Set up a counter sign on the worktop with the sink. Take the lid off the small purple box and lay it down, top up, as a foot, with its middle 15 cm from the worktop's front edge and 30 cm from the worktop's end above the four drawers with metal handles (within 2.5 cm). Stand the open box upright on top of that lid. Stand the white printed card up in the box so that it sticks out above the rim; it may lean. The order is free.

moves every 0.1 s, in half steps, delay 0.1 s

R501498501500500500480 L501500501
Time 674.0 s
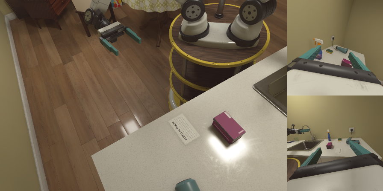C556 R468637406565507424425488435110e481575493 L631628359445507417417504555110e640553460

R514500494501500501500
R530504482506502503500
R549508469509504505500 L503498503
R563512460510504507500
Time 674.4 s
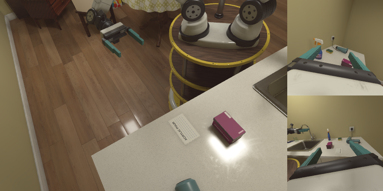C556 R474638402563511423424489436100e485572491 L631628359445507417417504555110e640553460

R574514451513504506500
R581514446516506506500
R585516445517506508500
R586516443516506509500
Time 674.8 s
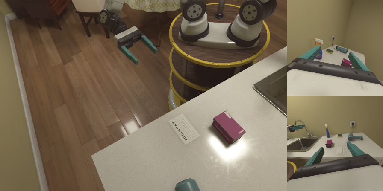C556 R491642390560522423422492438090e495565487 L631628359445507417417504555110e640553460

R585516442516506509500
R586516443516506509500
R585516445516506509500
R585516445517506508500
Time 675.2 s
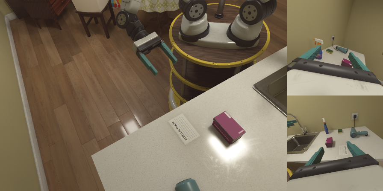C556 R510646377555535424420494440090e505560482 L631628359445507417417504555110e640553460

R585514445517506508500
R584516444516506509500
R584516444515506508500e509500478
R585514445515506508500e501504472
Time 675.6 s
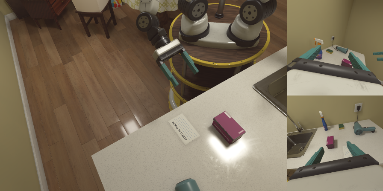C556 R529650364549548427418497443090e510558478 L631628359445507417417504555110e640553460

R584516444516506509500
R582520442516506509500
R578526441516508509500
R575532441517508508500
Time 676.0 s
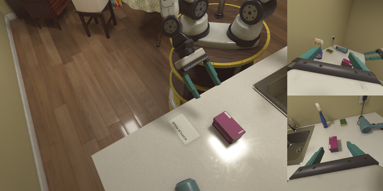C556 R547655351542560432416499446090e510560467 L631628359445507417417504555110e640553460

R564540444517506508500
R548544449515506508500
R532542462512506508500
R519538474509504505500
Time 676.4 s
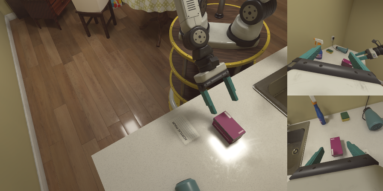C556 R559664340536569438413500450090e518563451 L631628359445507417417504555110e640553460

R509526484504502504500
R501512496503502503500
hold
R500498503
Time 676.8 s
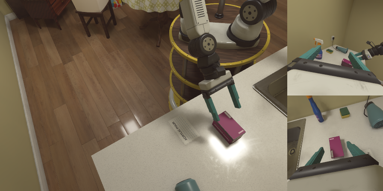C556 R560668338534572439413500451090e522564447 L631628359445507417417504555110e640553460

hold
R503510497
R508526488
R513540480
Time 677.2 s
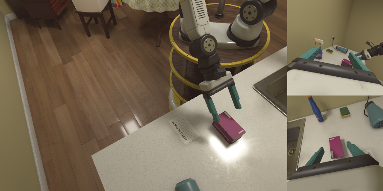C556 R561671336534572439413500451090e520566444 L631628359445507417417504555110e640553460

R516546477
R516542479499500499500
R512532484
R505520491
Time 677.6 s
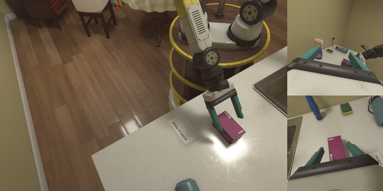C556 R564680331534572439413500451090e514574435 L631628359445507417417504555110e640553460

hold
hold
hold
hold
hold
